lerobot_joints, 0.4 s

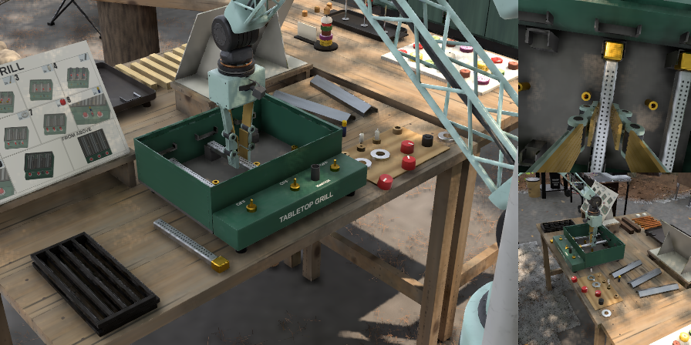R joints 5 51 85 0 44 -5, 921 -81 88, 0 0 -100, 0 100 0, 23. Torso joints 148. Base. Camera -400 969 1043, 66 -55 -51, -65 -76 -2
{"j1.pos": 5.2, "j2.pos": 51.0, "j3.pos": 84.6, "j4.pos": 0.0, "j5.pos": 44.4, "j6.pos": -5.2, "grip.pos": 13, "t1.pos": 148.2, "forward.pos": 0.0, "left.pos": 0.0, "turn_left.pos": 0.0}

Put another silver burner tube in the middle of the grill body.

{"j1.pos": 5.2, "j2.pos": 51.3, "j3.pos": 84.5, "j4.pos": 0.1, "j5.pos": 44.3, "j6.pos": -5.3, "grip.pos": 21, "t1.pos": 148.2, "forward.pos": 0.0, "left.pos": 0.0, "turn_left.pos": 0.0}
